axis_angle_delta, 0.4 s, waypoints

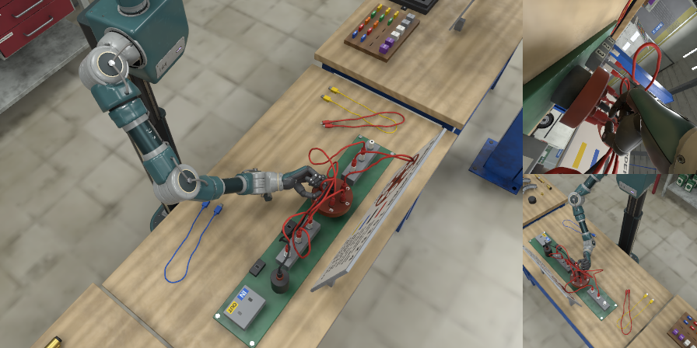R 606 26 926, 99 -14 1, 14 99 5, 0, tips 18 35 106, 19 57 107, 6 44 68, -10 42 60, -22 40 55. Base. Camera 835 -660 2181, -30 44 -85, 87 49 -5

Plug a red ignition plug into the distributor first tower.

position: -9.7 1.0 8.8; rotation: 0.09 1.00 0.05 26.3; gripper: 1.3; thumb: 0.0 -0.8 0.0; index: -0.2 0.9 0.1; middle: 0.0 0.0 0.6; ring: 0.0 -0.2 0.6; little: 0.1 0.0 0.4
